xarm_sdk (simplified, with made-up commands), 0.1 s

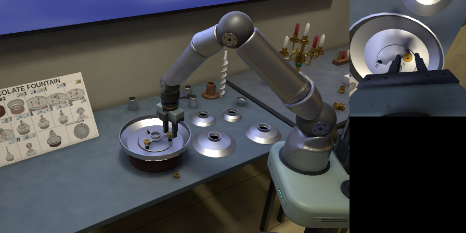R 497 -220 118, 0 0 -100, -71 70 0, 38. Base. Camera 476 828 874, 0 -84 -54, -100 -1 1
arm.set_servo_cartesian([497.0, -220.1, 118.2, -180.0, -0.3, -134.7])
arm.set_gripper_position(295)
base.move(0.0, 0.0, 0.0)

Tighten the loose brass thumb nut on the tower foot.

arm.set_servo_cartesian([497.0, -220.1, 118.2, -180.0, -0.3, -109.7])
base.move(-0.1, 0.0, 0.0)
